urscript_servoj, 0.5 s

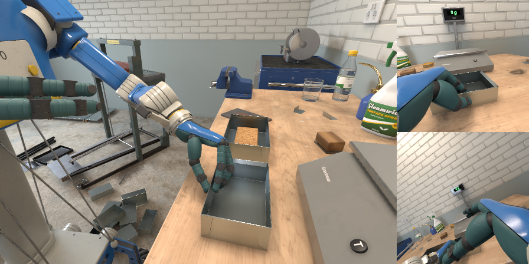R joints -15 42 25 138 70 -39 63, 473 -275 238, 48 85 -23, 87 -45 19, 96, tips 15 -12 123, 21 106 124, 4 106 125. L joints 47 11 -46 83 13 -50 79, 644 -164 37, 17 -62 -76, -98 -3 -19, 2, tips 16 -37 124, 22 -54 126, 5 -55 125. Torso joints 607. Camera 664 -490 309, -13 89 -44, 99 14 -1
servoj([-0.2571, 0.7343, 0.4402, 2.4085, 1.2240, -0.6876, 1.1040]) # right
rq_move(0) # right
set_thumb([0.015, -0.012, 0.123]) # right
set_index([0.021, 0.106, 0.124]) # right
set_middle([0.004, 0.106, 0.125]) # right
servoj([0.8150, 0.1900, -0.8096, 1.4523, 0.2230, -0.8671, 1.3752]) # left
rq_move(248) # left
set_thumb([0.016, -0.037, 0.124]) # left
set_index([0.022, -0.054, 0.126]) # left
set_middle([0.005, -0.055, 0.125]) # left
set_torso([0.607])

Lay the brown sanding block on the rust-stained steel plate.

servoj([0.8587, 0.2177, -0.7767, 1.5244, 0.2848, -0.9566, 1.3466]) # left
rq_move(0) # left
set_thumb([0.015, 0.009, 0.124]) # left
set_index([0.022, -0.106, 0.124]) # left
set_middle([0.005, -0.103, 0.126]) # left
